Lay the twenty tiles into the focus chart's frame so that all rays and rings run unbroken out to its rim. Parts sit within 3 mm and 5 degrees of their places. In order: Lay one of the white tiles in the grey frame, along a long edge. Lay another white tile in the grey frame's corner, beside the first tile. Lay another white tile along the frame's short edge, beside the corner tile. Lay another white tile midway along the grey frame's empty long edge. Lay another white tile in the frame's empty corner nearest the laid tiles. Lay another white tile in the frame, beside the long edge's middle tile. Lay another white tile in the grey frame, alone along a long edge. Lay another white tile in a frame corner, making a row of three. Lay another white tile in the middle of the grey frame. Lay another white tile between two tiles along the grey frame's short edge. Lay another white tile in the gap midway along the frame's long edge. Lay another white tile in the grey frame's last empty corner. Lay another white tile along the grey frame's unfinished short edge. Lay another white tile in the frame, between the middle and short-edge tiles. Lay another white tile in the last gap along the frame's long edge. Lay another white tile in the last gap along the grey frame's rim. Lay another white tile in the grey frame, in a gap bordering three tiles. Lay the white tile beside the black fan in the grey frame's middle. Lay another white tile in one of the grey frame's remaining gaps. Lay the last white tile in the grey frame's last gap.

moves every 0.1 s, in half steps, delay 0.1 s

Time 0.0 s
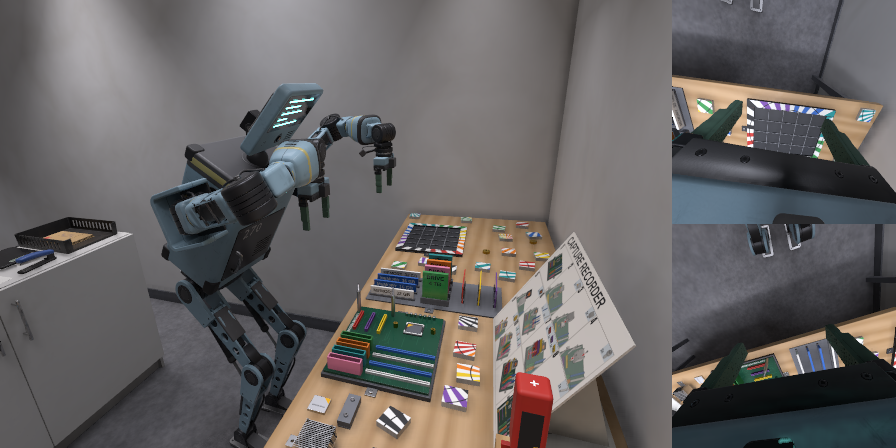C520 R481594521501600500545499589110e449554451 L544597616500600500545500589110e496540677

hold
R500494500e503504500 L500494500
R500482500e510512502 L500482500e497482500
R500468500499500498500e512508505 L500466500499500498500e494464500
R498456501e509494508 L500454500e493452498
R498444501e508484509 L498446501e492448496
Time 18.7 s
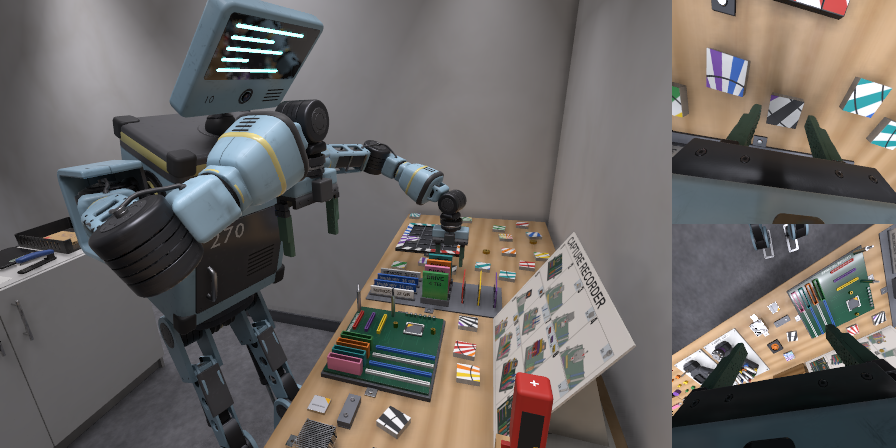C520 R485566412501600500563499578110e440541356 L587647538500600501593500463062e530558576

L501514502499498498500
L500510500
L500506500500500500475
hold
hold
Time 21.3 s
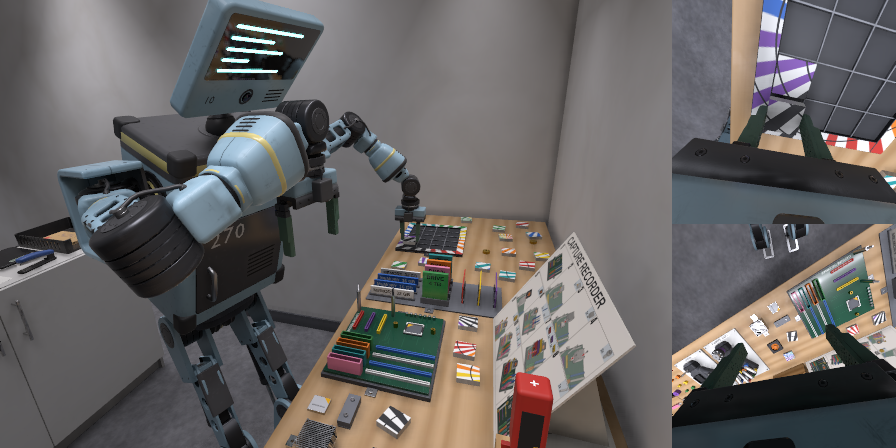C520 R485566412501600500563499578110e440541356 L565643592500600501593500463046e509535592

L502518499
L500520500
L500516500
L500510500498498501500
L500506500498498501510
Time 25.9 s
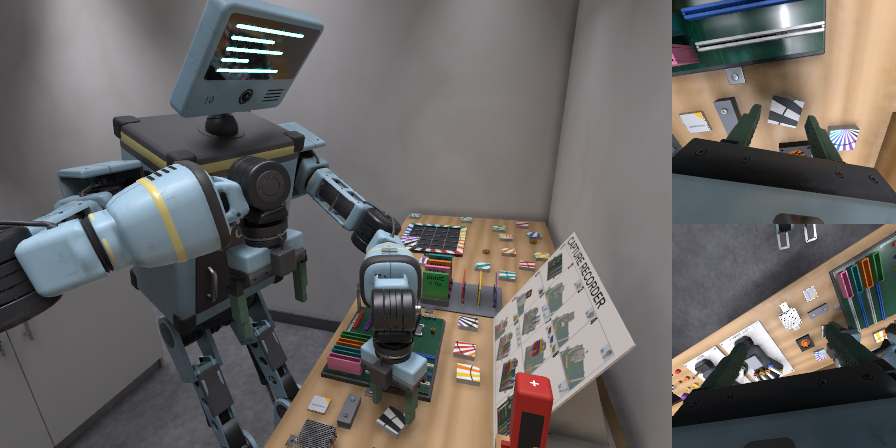C520 R471583380500600500563500578110e406543340 L518644387500600500574500433062e519583464

hold
hold
L502510499
L503520497
L502522499
L502518499
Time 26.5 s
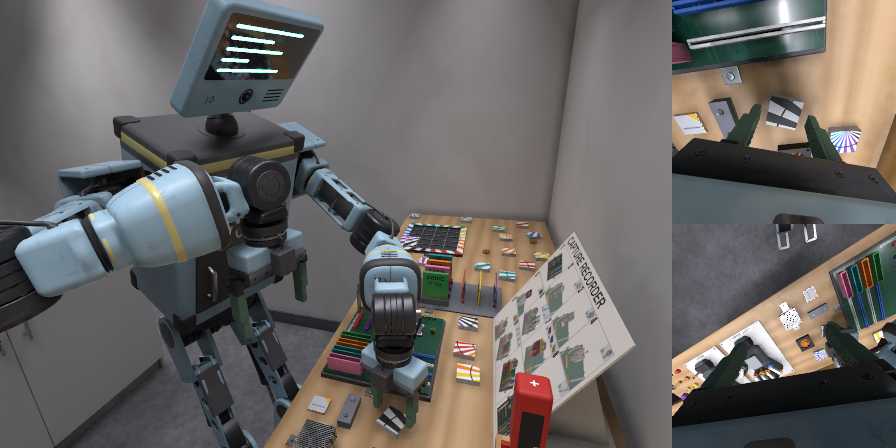C520 R471583380500600500563500578110e406543340 L518647387500600500574500433062e518585463

L500510500
L500504500500502500475
L500502500
hold
hold
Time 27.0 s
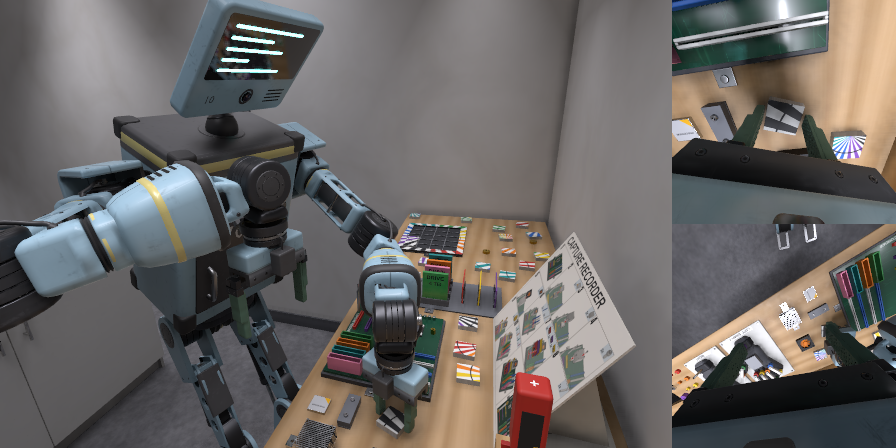C520 R471583380500600500563500578110e406543340 L518649387500600500574500432046e517585463

L500498500
L500488500
L501474504500498500500
L507454520502494499500
L513440544502488499500
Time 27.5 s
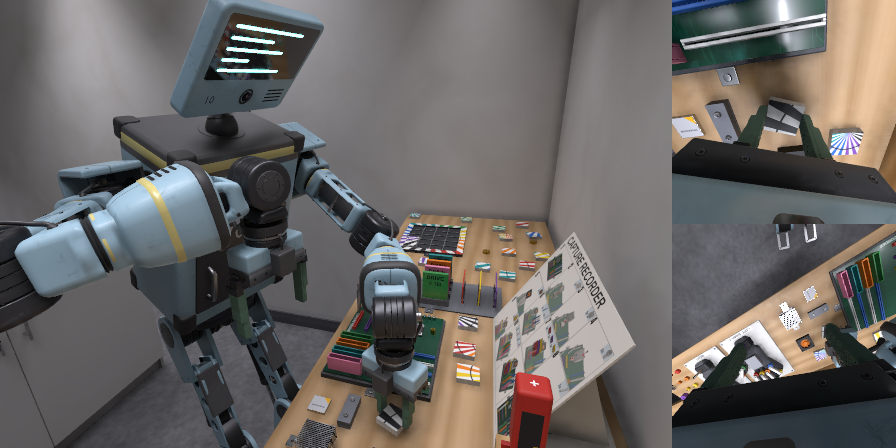C520 R471583380500600500563500578110e406543340 L518647387500600500574500433046e518584464

L523444577501478502500
L531456605501470502500
L535464622501466502500
L537464628501466502500
L537464631501464502500e556486623
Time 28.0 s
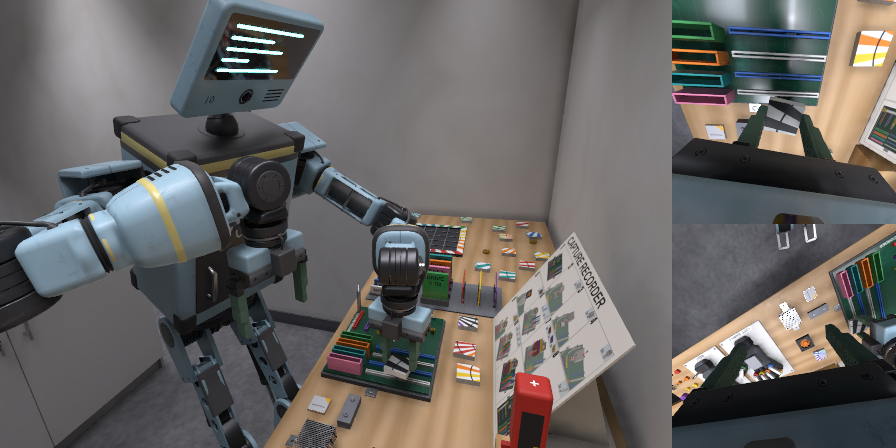C520 R471583380500600500563500578110e406543340 L525633409500600500587500451046e534587485

L537464631502464499500e554464627
L539466630501464502500e543456629
L537468631501464502500e527462631
L538468632501464502500
L538472632501462502500
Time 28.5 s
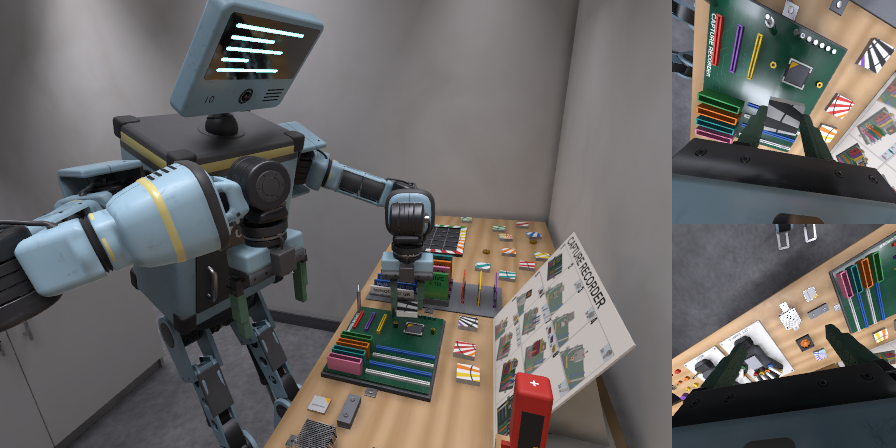C520 R471583380500600500563500578110e405543340 L535623445501600500598499482046e546579520

L538476632501462502500
L538482632501464502500
L540490634500464500500
L538496632500462500500
L537498634501462502500
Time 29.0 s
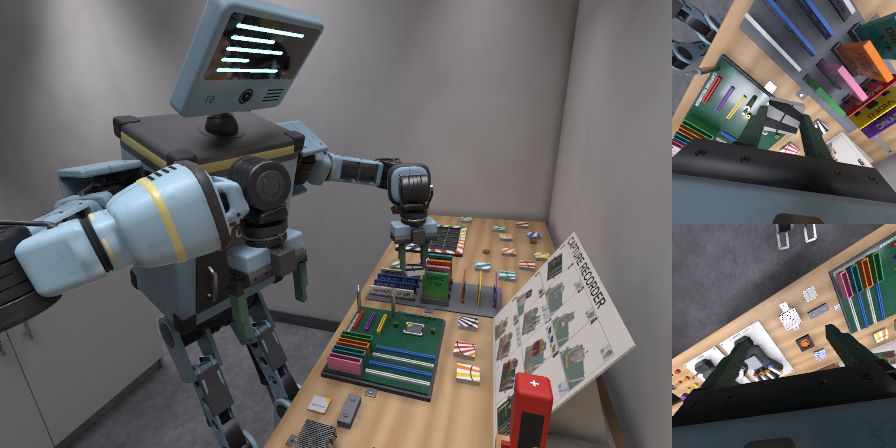C520 R471583380500600500563500578110e405543340 L546617482500600500598500517046e540568559

L538500632501464502500
L538500632500464500500
L538500632502462499500
L538508632502464499500
L539522630500464500500e442440536
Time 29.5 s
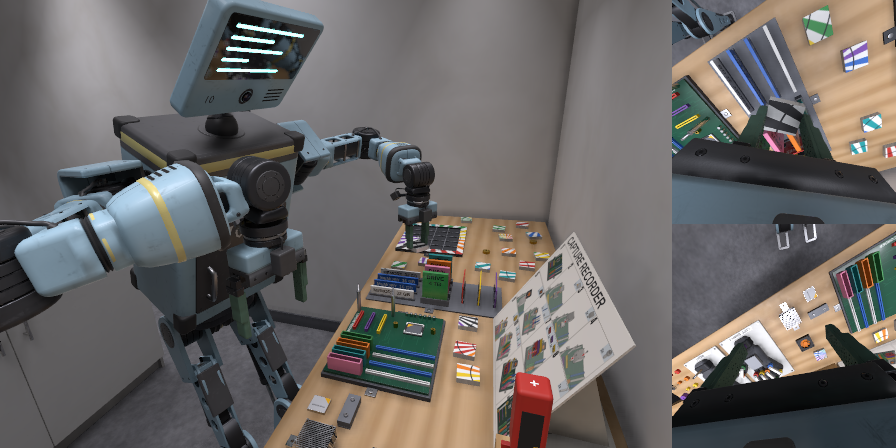C520 R471583380500600500563500578110e406543340 L556617519500600500586500551046e521543585

L538536625500464500500
L537550621500466500500
L537558621500466500500
L537556621500466500500
L534556621502466499500
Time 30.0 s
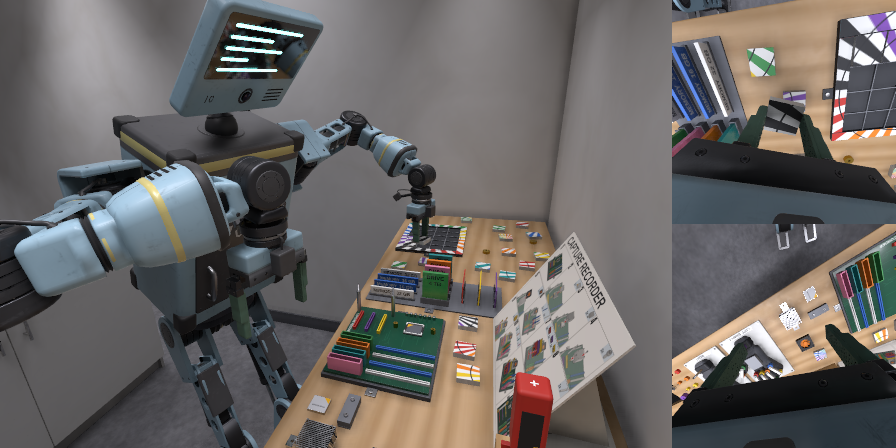C520 R471583380500600500563500578110e405543340 L567627554499600500564501577046e512533590

L534556618502468499500
L531550602502472499500
L525538579500478500500
L516526550500486500500
L509514526502492499500
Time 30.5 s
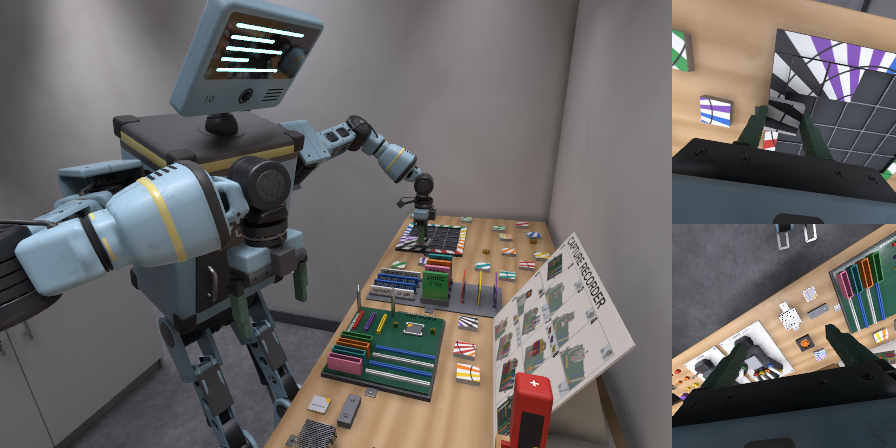C520 R471583380500600500563500578110e405542340 L575641584500600500540500592046e515539589

L502506512
L501502504500498500500
hold
hold
hold
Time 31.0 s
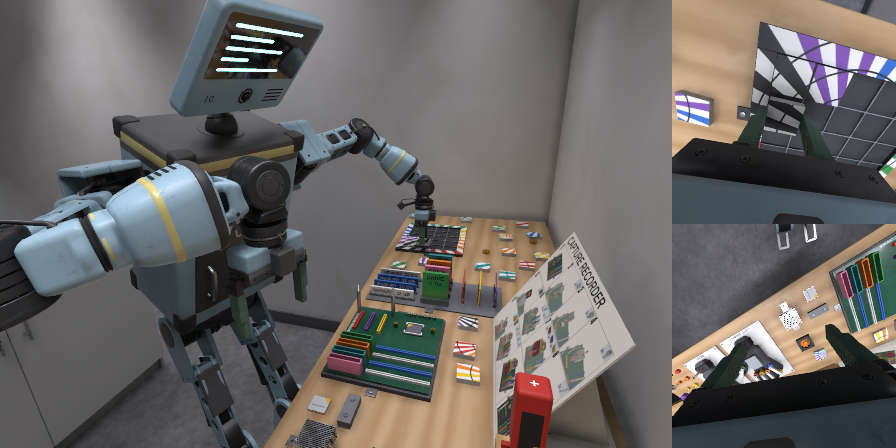C520 R471583380500600500563500578110e406542340 L576643588500600500536500593046e516540589

L499508498
L497516500
L497518500
L500516500
L500512500
L500506497500500500510
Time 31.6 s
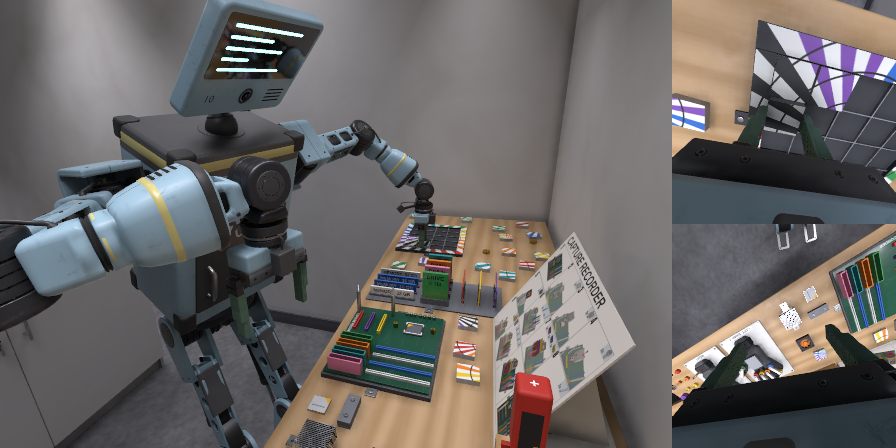C520 R471583380500600500563500578110e406542340 L576647588500600500536500593046e517542588

L500502500500500500508
hold
L500500500
hold
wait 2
L500488500
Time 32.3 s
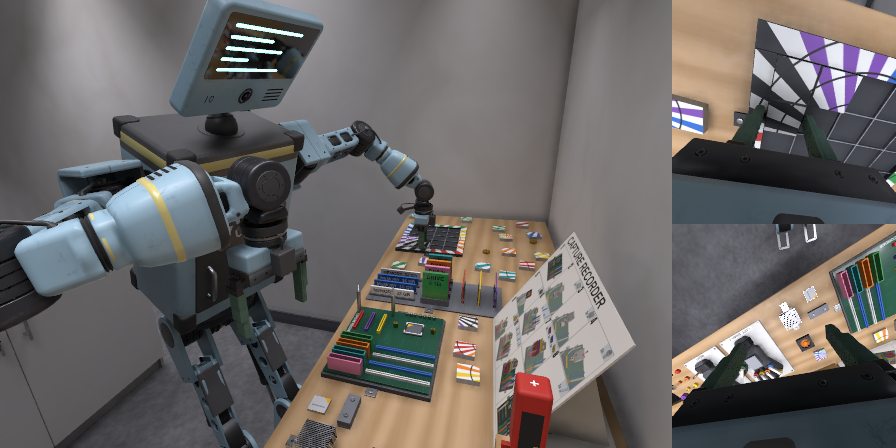C520 R471583380500600500563500578110e406542340 L576648587500600500536500593054e517542588

L499476493500500500508
L497466466
L494460434
L492452407
L490448388500498500500e493492504
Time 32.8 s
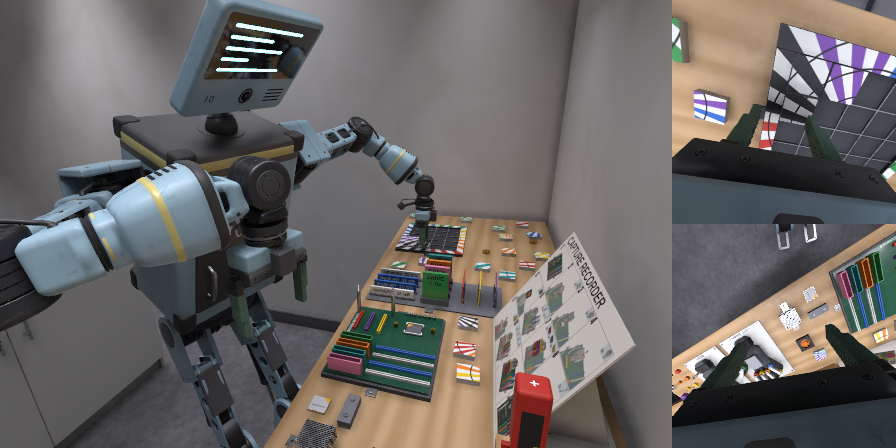C520 R471583380500600500563500578110e406542340 L575641580500600500536500593062e515538589

L489444381
L491442377
L489444378
L489448378
L489460376500498500500
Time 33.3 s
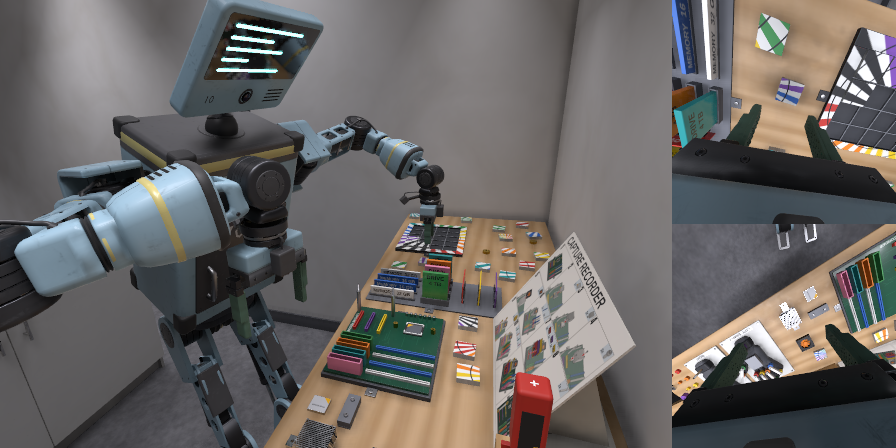C520 R471583380500600500563500578110e406543340 L573625547501600501536499593062e516538588

L490474373
L490488370
L490496367
L490500367
L490500367500498500500e560570407
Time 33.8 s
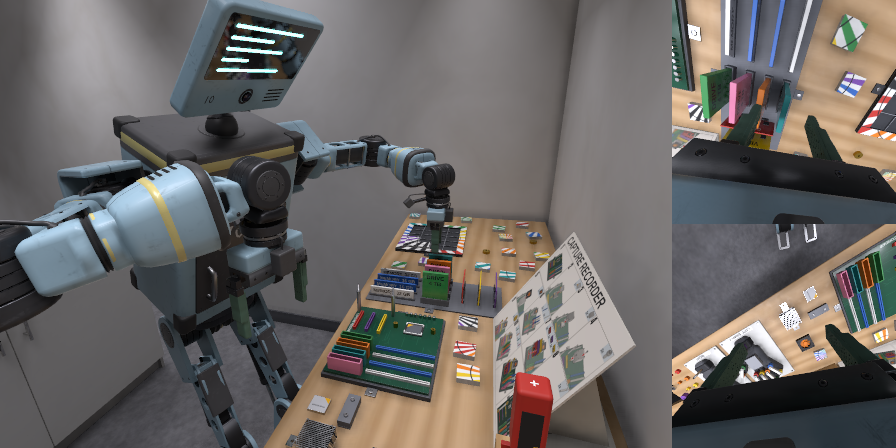C520 R471583380500600500563500578110e406543340 L569619508500600501535499594062e533559572

L489500366
L489500366
L489506368
L489514368
L490532373500498500500
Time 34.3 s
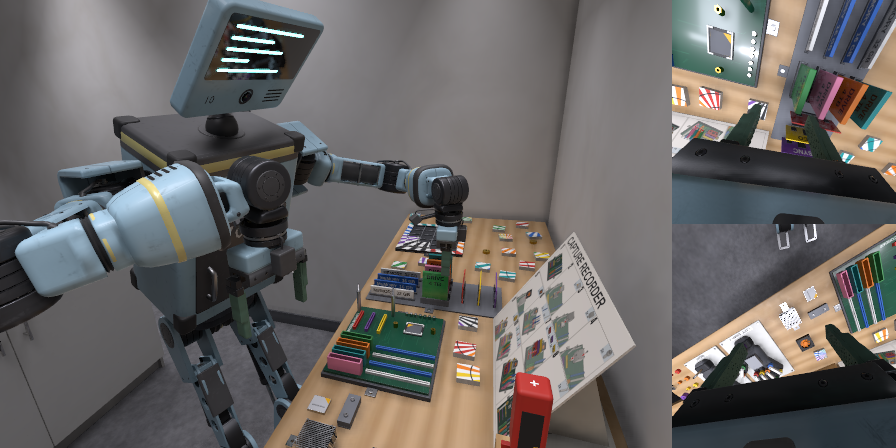C520 R471583380500600500563500578110e406543340 L567619474500600501533499594062e544572547

L489548376
L489558378e497528388
L490560380e490522388
L492560381e479520385
L490560383499498498500e470518384
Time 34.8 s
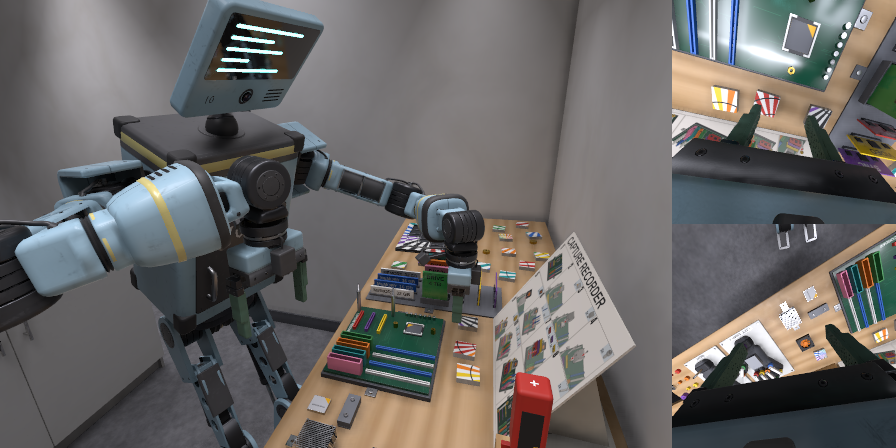C520 R471583380500600499563500578110e406543340 L564632440500600501532499595062e545581514

L492550400e467510399
L495542426e471504422
L500524453e480500451
L499516477e487502475
L501508492
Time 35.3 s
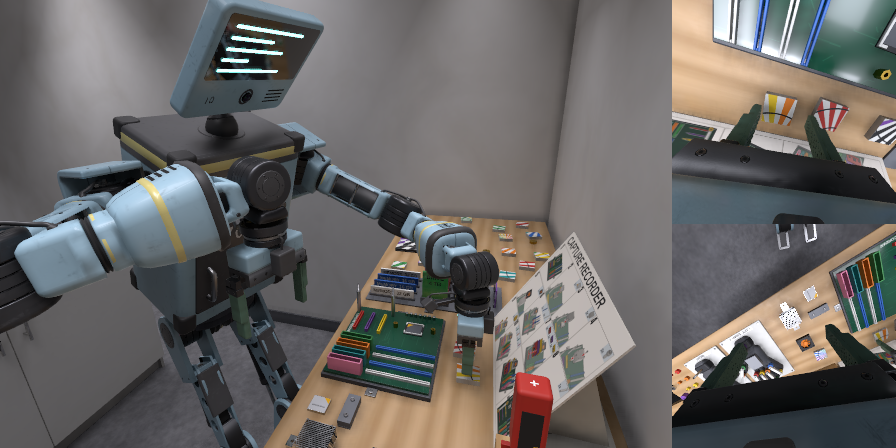C520 R471583380500600500563500578110e406543340 L562644416500600501532499595062e538583488

hold
hold
hold
L500508500498500501500
L499516498
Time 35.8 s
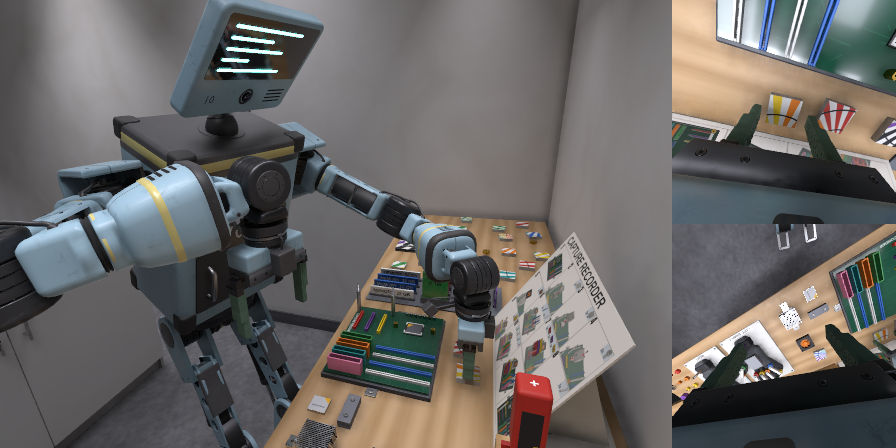C520 R471583380500600500563500578110e406543340 L562645415501600501532499595062e537583487

L499518498
L500516500
L501512502
L500506500500500500475
hold
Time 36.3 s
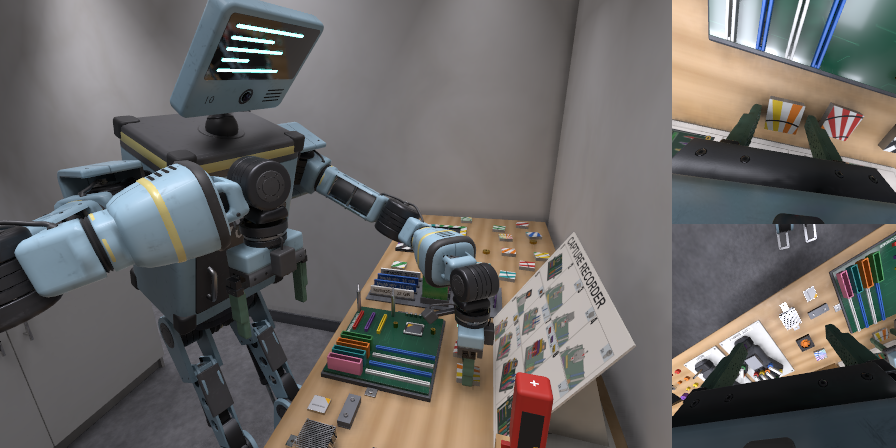C520 R471583380500600500563500578110e406543340 L562649415500600500532500595061e536585486

hold
hold
L500498500
L500488500
L500474503500502500500
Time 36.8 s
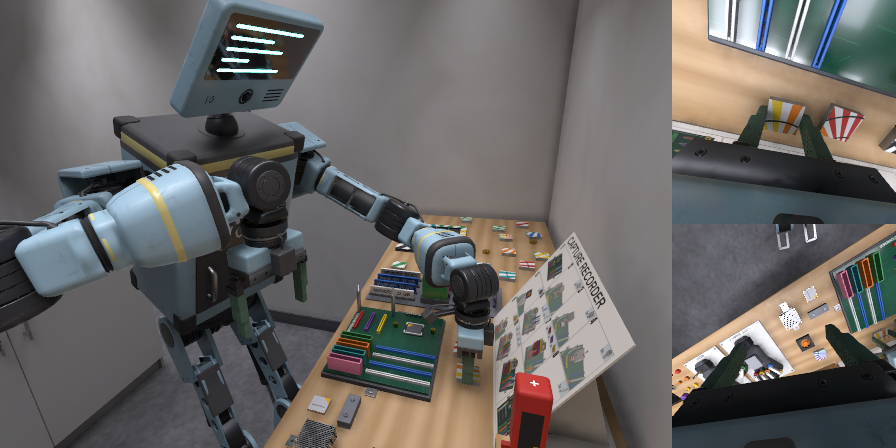C520 R471583380500600500563500578110e406543340 L562649415500600500532500595046e536585486

L497456518500514500500
L493440538500530500500
L487440566500554500500
L480450591500574500500e537482602
L477460603501582502500e533480611
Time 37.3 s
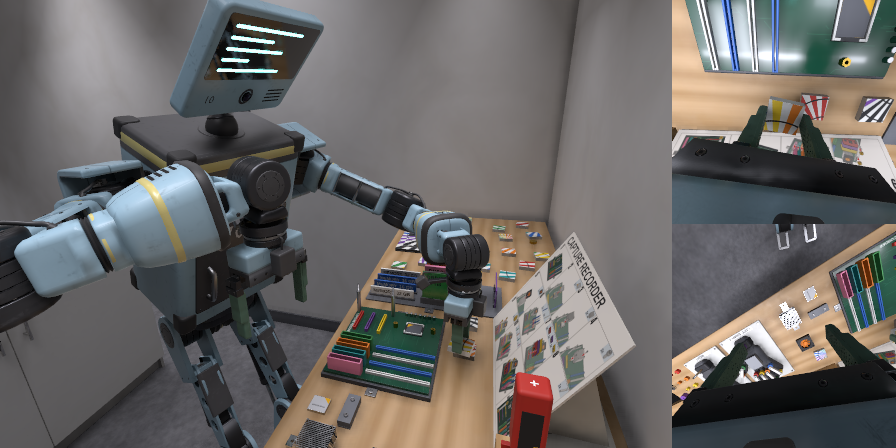C520 R471583380500600500563500578110e406543340 L559634428501600499566500576046e544581504

L475464604501584502500e522476607
L475466604501586502500e515476605
L475462604503586500500e508468603
R500502500501500502500 L474466606503586500500
R500498500 L477462603501586502500
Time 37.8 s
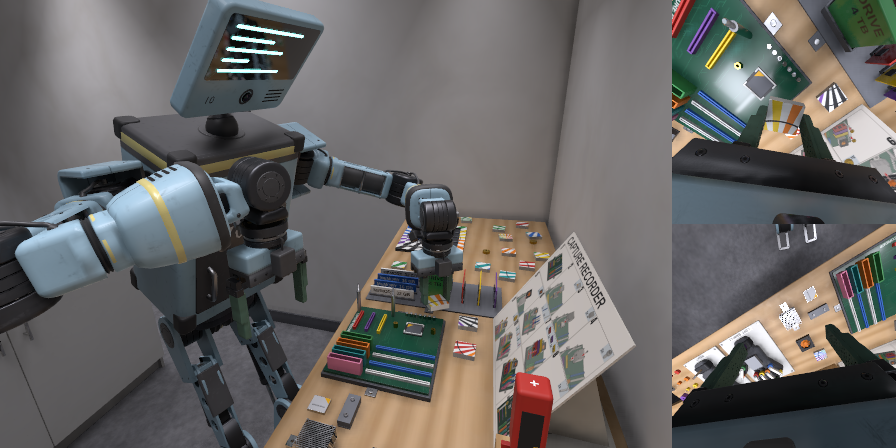C520 R471583380500600500563500578110e406543340 L552624457501600499600499504046e547573534

L477466603501586502500
L477466603501586502500
L475478604501588502500
L474492606501588502500
L475500604501586502500
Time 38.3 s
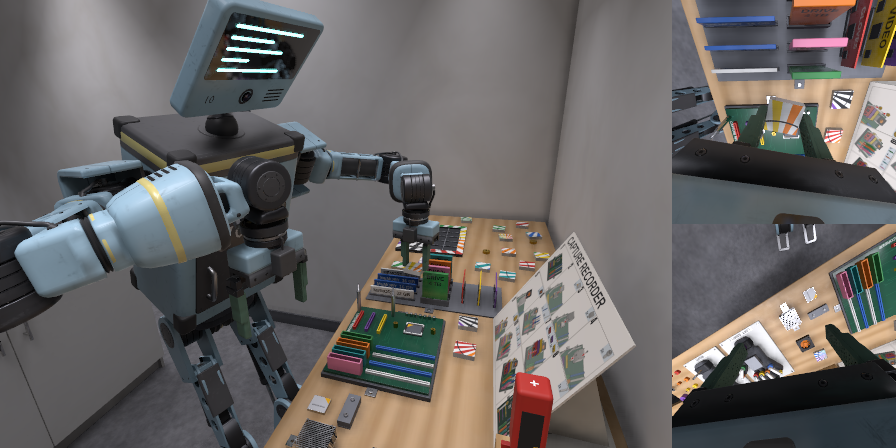C520 R471583380500600500563500578110e406543340 L546617483500600500576500435046e542564557

L475508604500586500500
L477526603500586500500
L477542600500584500500
L477550597500584500500
L478548595500582500500e436446548
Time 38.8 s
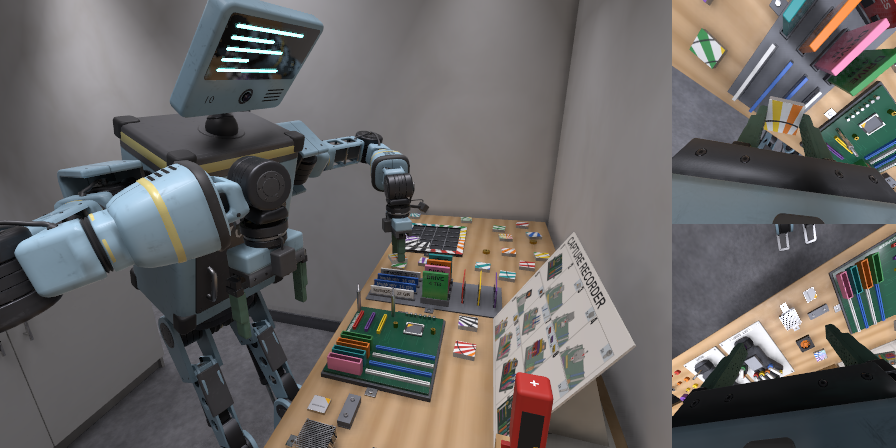C520 R471583380500600500563500578110e406543340 L539624511500600500505500400046e525549582

L482538578500566500500
L488528554500548500500
L493518535503530500500
L497508518502514499500
L500504506500506500500
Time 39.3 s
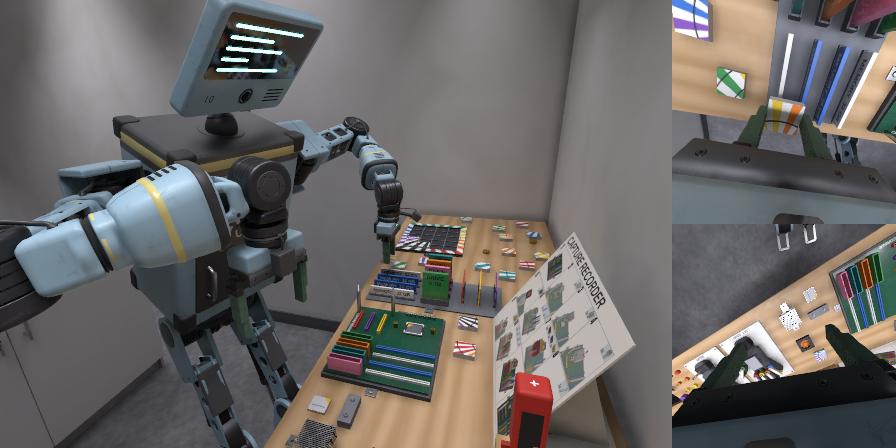C520 R471583380500600500563500578110e406543340 L535632528500600500458500409046e513539590

hold
L500500500
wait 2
B500502500
B501505500
B502508501
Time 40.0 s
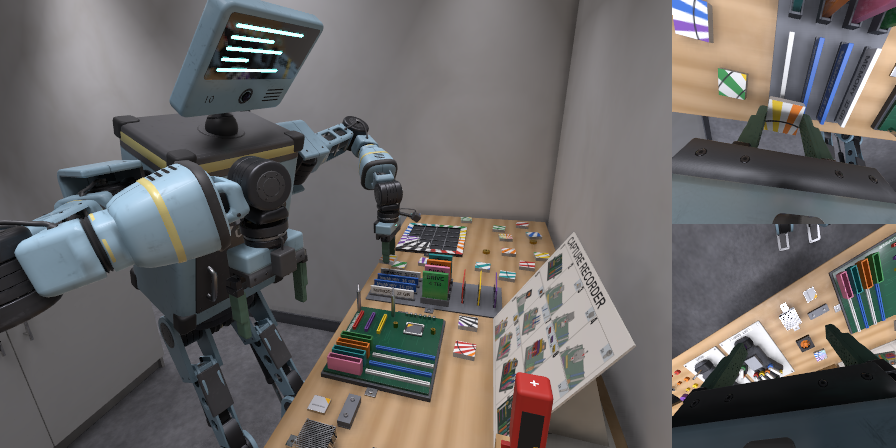C520 R471583380500600500563500578110e406543341 L536632528500600500457500410046e513538591

B503511501
B503515502
B504518502
B505520502
B506523502
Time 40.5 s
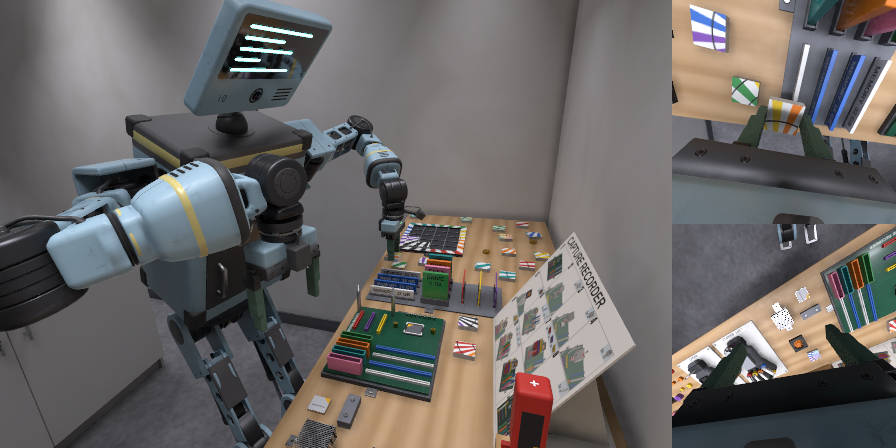C520 R477583384500600500562500578110e412543345 L541632533500600500457500410046e518538596

B506526503
B506528503
B507530503
B508532503
B508534503
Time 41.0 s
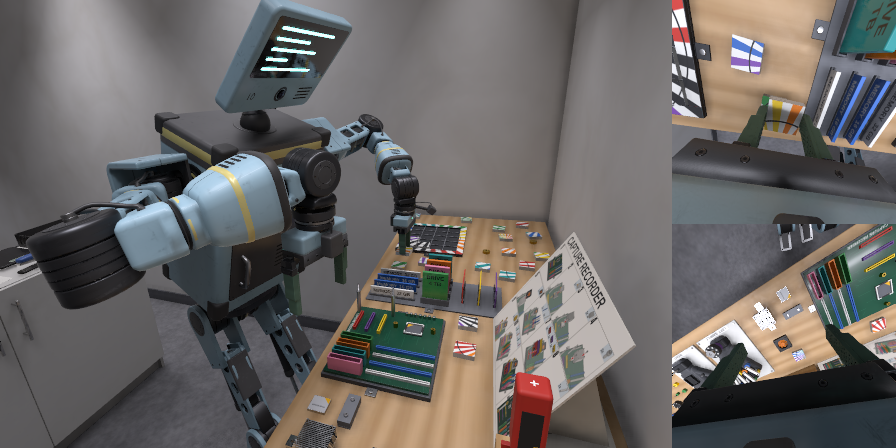C520 R491583396500600500561500579110e429543356 L553632545500600500458500409046e531538608

B508535503
B508536504
B509537504
B509538504
B509539504
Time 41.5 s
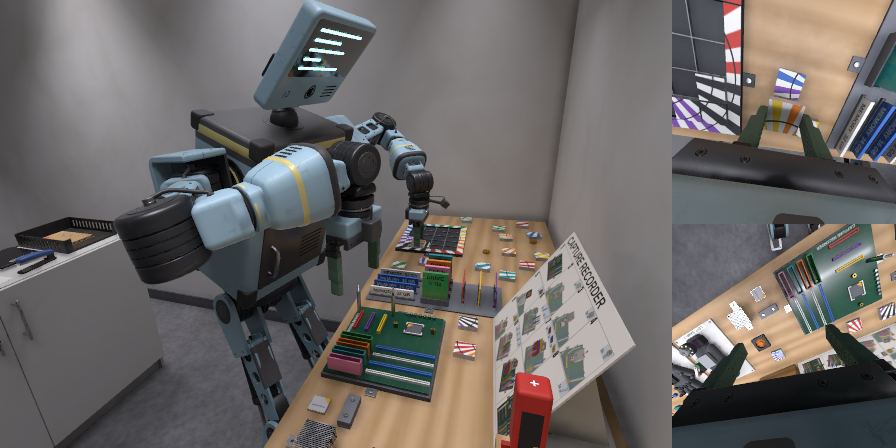C520 R507583408500600500560500580110e443543367 L567632558500600500460500409046e543538620

B509539504
B509538504
B508537504
B508536503
B508536503
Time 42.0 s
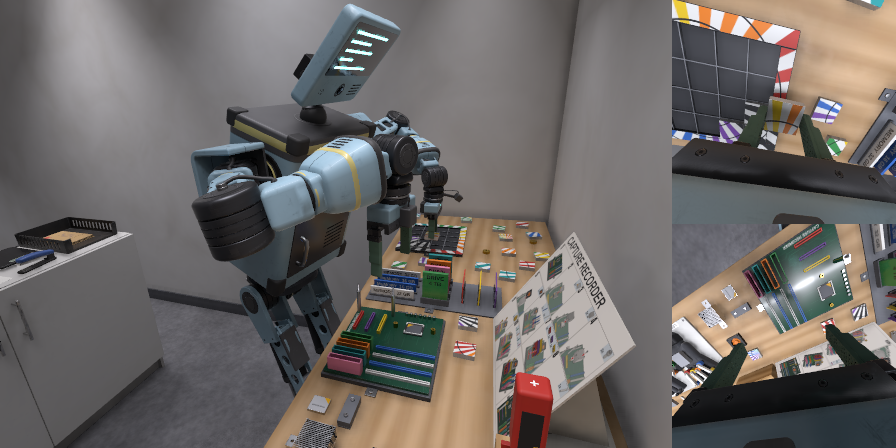C520 R527583424500600500559500581110e465543383 L585632576500600500461500408046e560538638

B508534503
B508532504
B507531503
B507529503
B506526503
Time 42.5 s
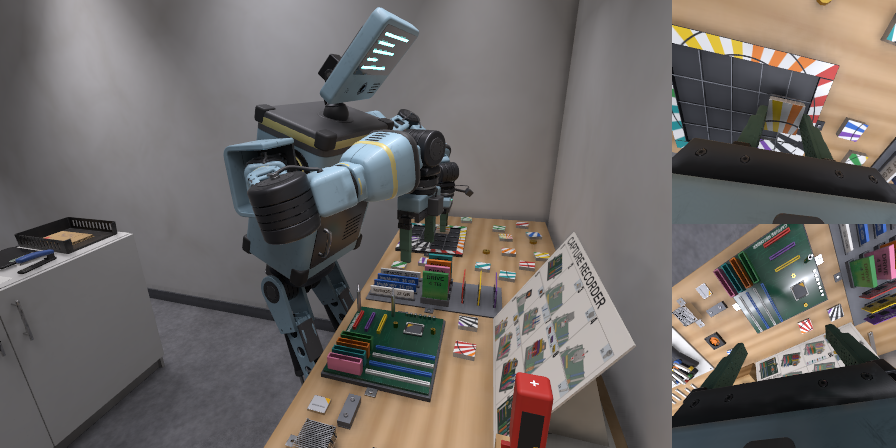C520 R542583437500600500558500581110e481543395 L598632589500600500462500407046e573538651

B506523503
B505521502
B504518501
B503515501
B503512501
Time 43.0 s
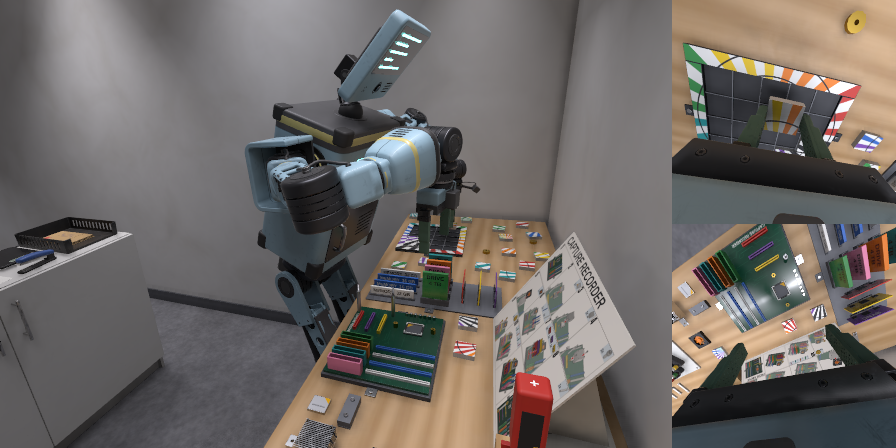C520 R552583446500600500557500582110e490543403 L607632598500600500463500407046e580538660

B502509501
B501506501
hold
hold
hold
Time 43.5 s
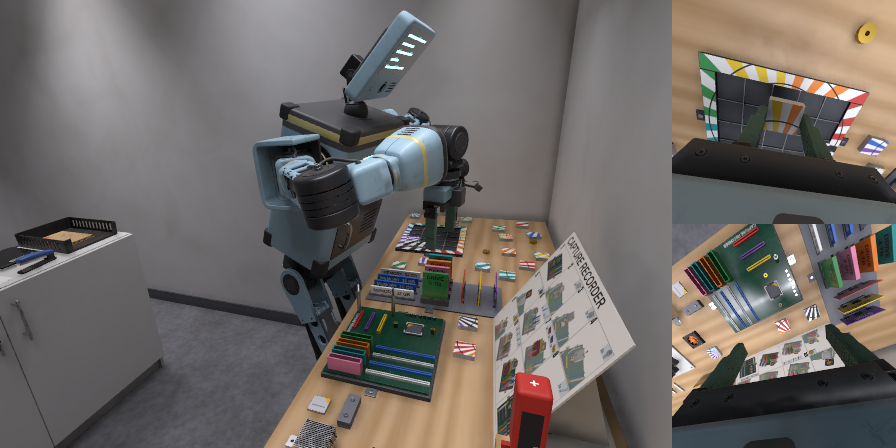C520 R555583449500600500557500582110e493543405 L609632601500600500463500407046e582538662

hold
hold
hold
hold
hold
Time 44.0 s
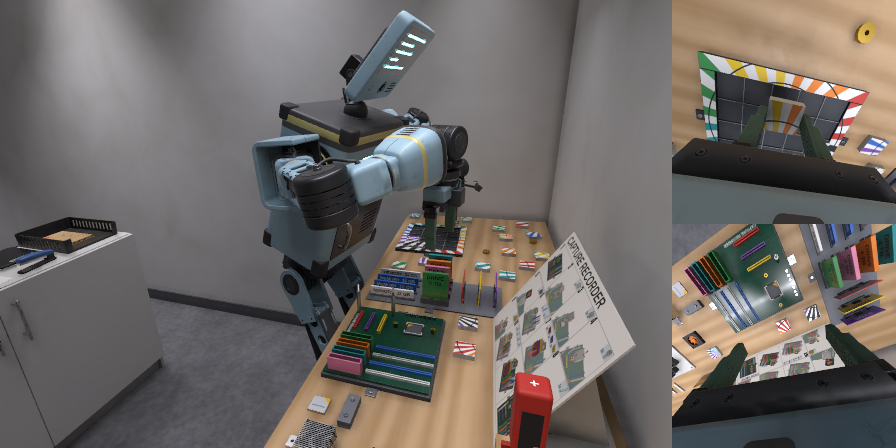C520 R555583448500600500557500582110e493543405 L609632601500600500463500407046e582538662

L500510500
L500522500
L501542502
L501556504
L500544503
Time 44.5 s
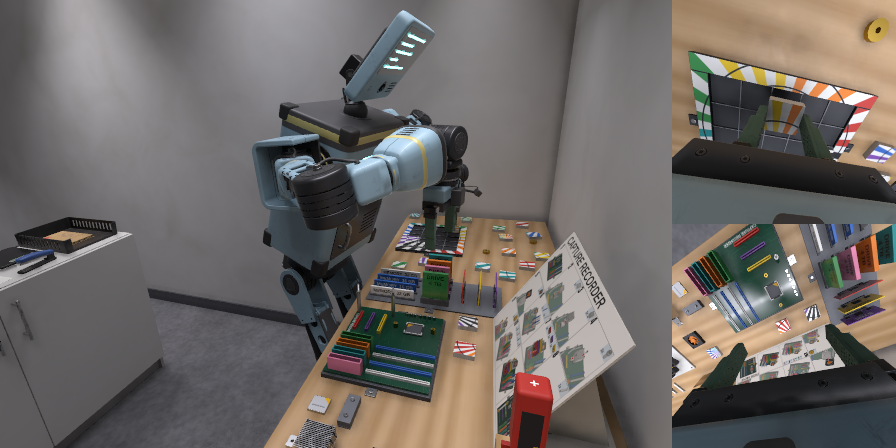C520 R555583448500600500557500582110e493543405 L609639601500600500463500407046e585540661

L500524500
L500510500
hold
hold
L500506497
L499514496
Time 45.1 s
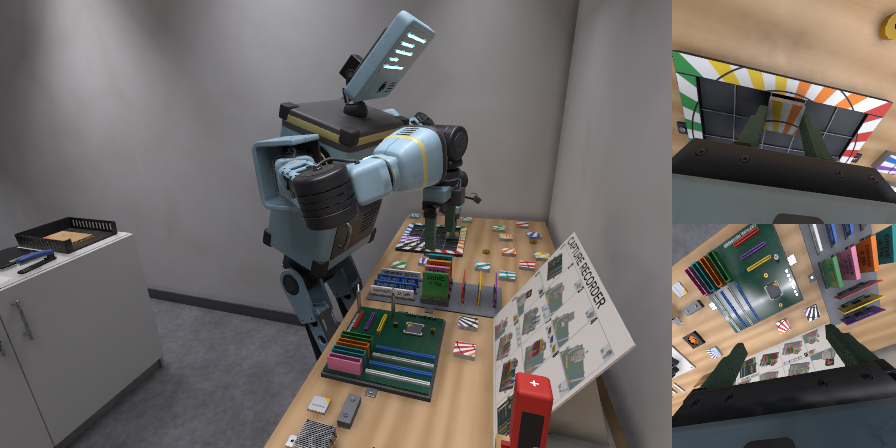C520 R555583448500600500557500582110e493543405 L609644601500600500463500407046e587543659

L500516497
L502514499
L500508500
L500504500502500499510
L500502500502500499508
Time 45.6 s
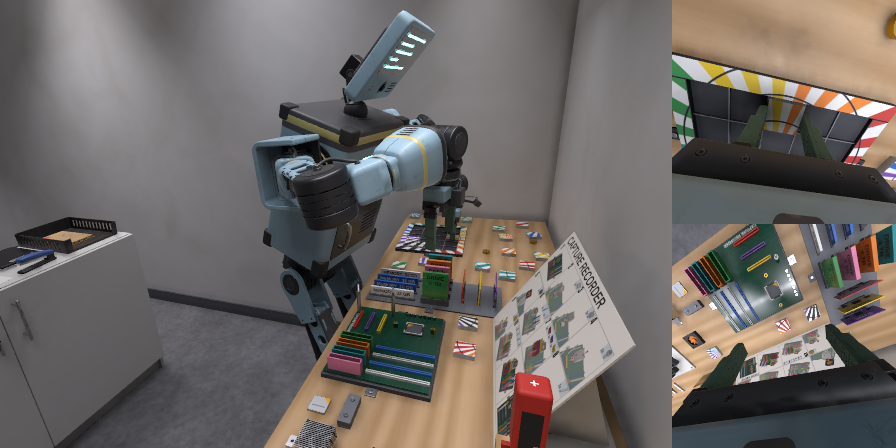C520 R555583448500600500557500582110e493543405 L609647601500600500463500407046e589545658

hold
hold
hold
hold
L500490500499498498500
L507478502497496497508
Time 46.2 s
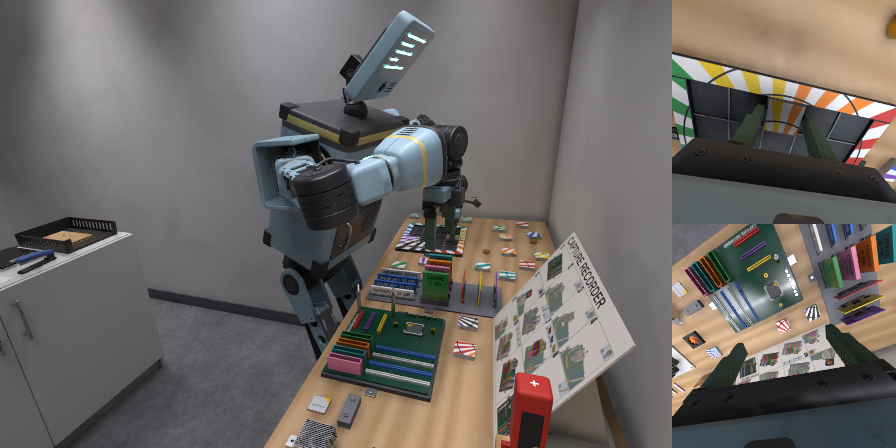C520 R555583448500600500557500582110e493543405 L609648601500600501463501407054e589546658

L532470510498484494500
L559468521498470494500
L590474532498456491500
L609482539498444486500
L617488540500440484500
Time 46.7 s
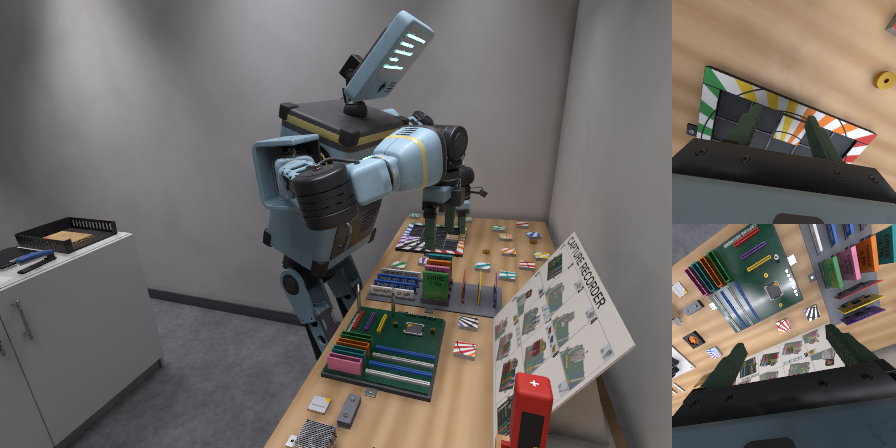C520 R555583448500600500557500582110e493543405 L625640606508600500490501400062e586542660

L619490539501440486500
L620494540502440487500
L619498541504442486500
L619500541505442488500
L617504540505440490500
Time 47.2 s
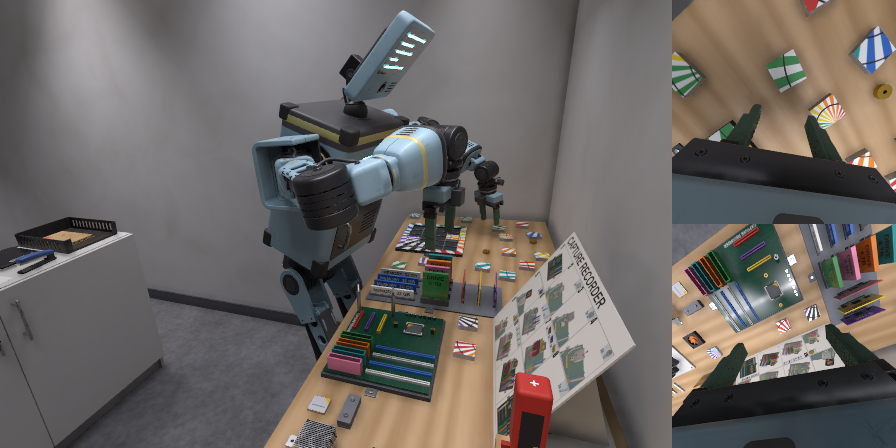C520 R555583448500600500557500582110e493543405 L658638618518598509546500411062e595551654

L606508536503446495500
L598510532502452499500e553546439
L587512529502456499500e555540432
L577514524502462499500
L558518519503472500500
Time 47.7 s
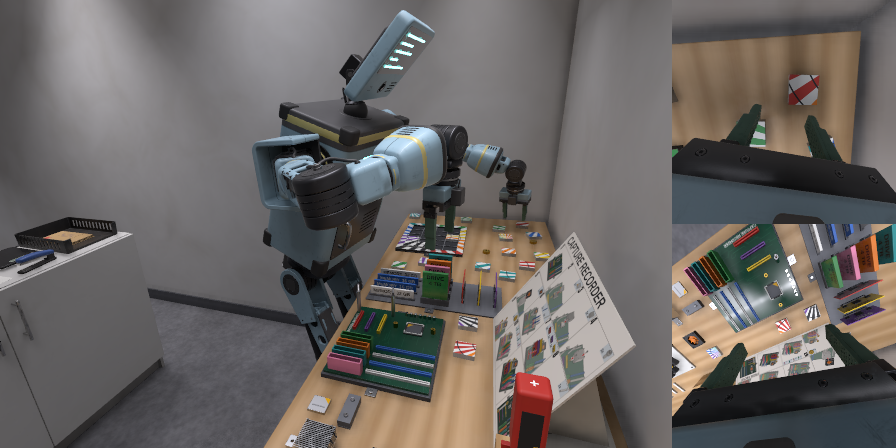C520 R555583448500600500557500582110e493543405 L683640627514597518580500440062e607561641

L536512512502484499500
L518508506502492499500
hold
hold
L500502500
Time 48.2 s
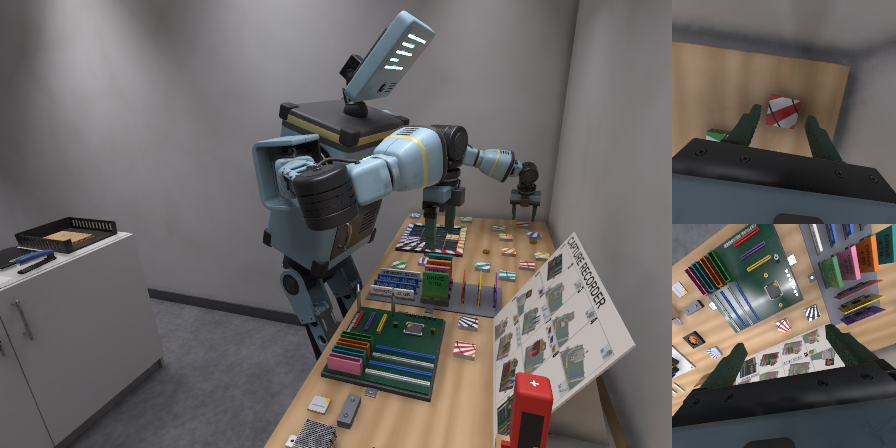C520 R555583448500600500557500582110e493543405 L692643630511597521589500454062e613567629

hold
hold
hold
L500510500
L501520502
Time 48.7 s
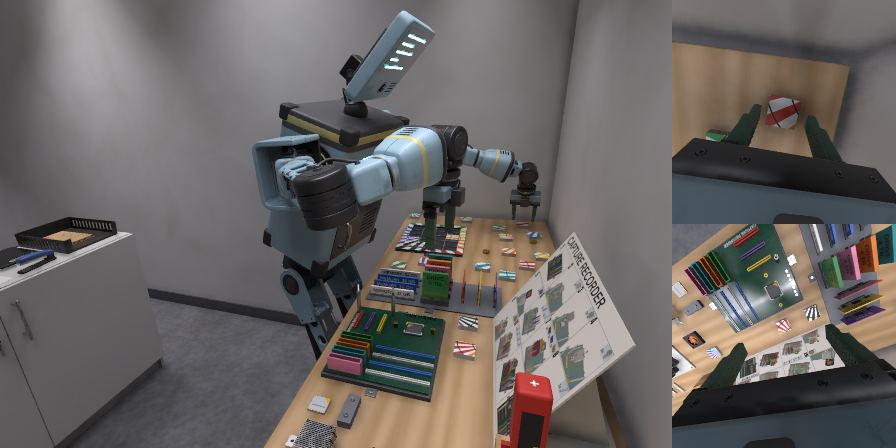C520 R555583448500600500557500582110e493543405 L692644630511597521588500453062e613567630

L501522502
L498518501
L498512501
L500506500500498500475
L502502499
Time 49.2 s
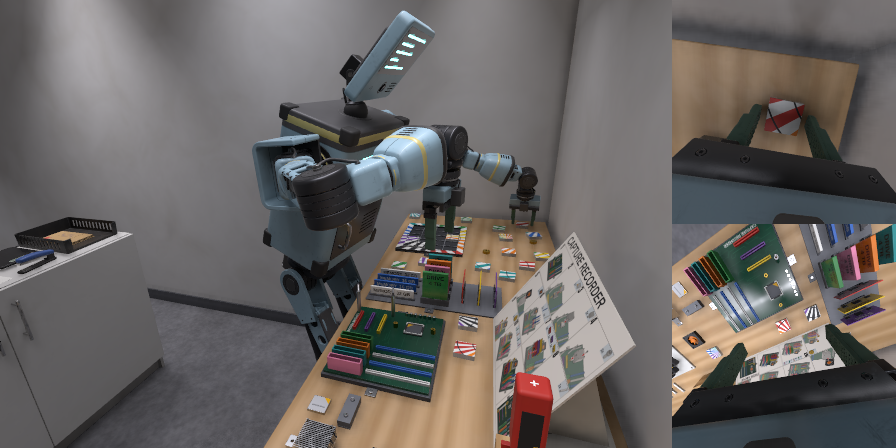C520 R555583448500600500557500582110e493543405 L692648630511597521588500453061e614569628

hold
hold
L500498500
L500488500
L496476498500498500500
L476466487500488500500
